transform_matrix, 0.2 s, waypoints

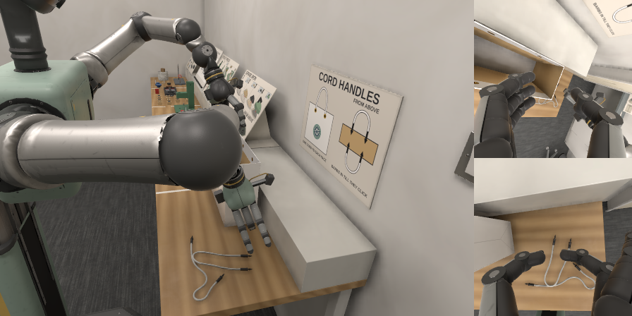R 526 -151 147, 35 7 -93, -4 -100 -9, 20, tips 0 -20 128, 23 103 129, 0 17 131, -23 103 129. L 545 88 333, 34 -42 -84, 28 -81 51, 56, tips 0 38 145, 23 -36 147, 0 -36 147, -23 -36 147. Base. Camera 299 -759 659, 26 86 -45, 96 -27 4
right matrix: 0.936 -0.043 0.349 0.526 -0.071 -0.995 0.067 -0.151 0.344 -0.088 -0.935 0.147; gripper: 0.020; thumb: 0.000 -0.020 0.128; index: 0.023 0.103 0.129; middle: 0.000 0.017 0.131; ring: -0.023 0.103 0.129
left matrix: 0.898 0.279 0.339 0.545 0.409 -0.812 -0.417 0.088 0.159 0.513 -0.843 0.333; gripper: 0.056; thumb: 0.000 0.038 0.145; index: 0.023 -0.036 0.147; middle: 0.000 -0.036 0.147; ring: -0.023 -0.036 0.147
base: 0.000 0.000 0.000

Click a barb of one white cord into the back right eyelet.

right matrix: 0.971 -0.160 0.179 0.508 -0.168 -0.985 0.031 -0.165 0.171 -0.060 -0.983 0.100; middle: 0.000 0.017 0.130
left matrix: 0.898 0.279 0.340 0.545 0.409 -0.812 -0.416 0.088 0.160 0.513 -0.843 0.334; thumb: 0.000 0.037 0.145
